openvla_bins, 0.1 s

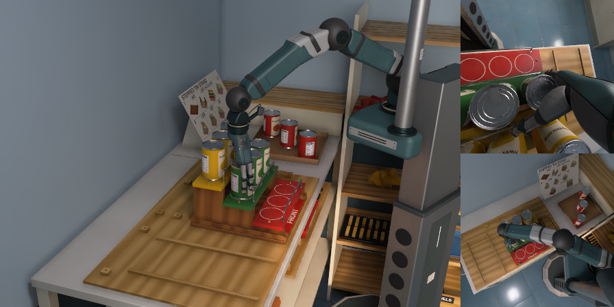R 26 39 1771, -19 49 85, 24 86 -44, 96, tips 24 -9 124, 27 140 101, 4 145 109. Base. Camera 969, 1 -91 -41

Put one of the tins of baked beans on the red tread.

128 128 128 128 128 128 255 128 129 128 128 128 128 128 128 128 128 128 128
